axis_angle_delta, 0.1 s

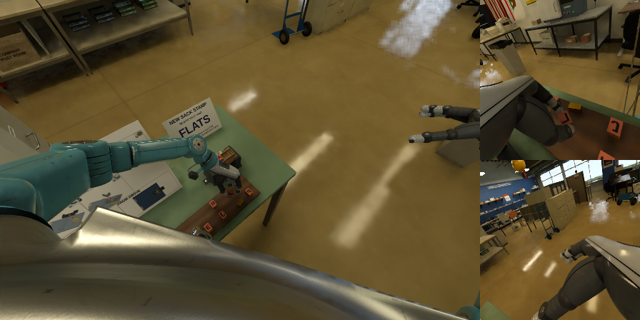R 492 -293 398, 33 79 -52, 91 -40 -4, 96, tips 15 -12 123, 21 106 124, 4 106 125. L 353 129 56, -39 -16 -91, -39 92 1, 10, tips 16 -29 124, 15 -65 125, 6 -44 69. Base. Head 16 57. Camera 86 18 726, 52 15 -84, 27 -96 0

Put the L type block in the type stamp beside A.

right position: 0.0 0.0 0.0; rotation: -0.94 -0.16 -0.31 0.1
left position: 1.6 0.9 3.0; rotation: -0.01 -0.01 1.00 15.2; gripper: 0.0; thumb: 0.1 -1.2 -0.3; index: 0.2 1.3 -0.4; middle: 0.0 0.0 -0.2
base: 0.0 0.0 0.0
head: 0.1 -0.1
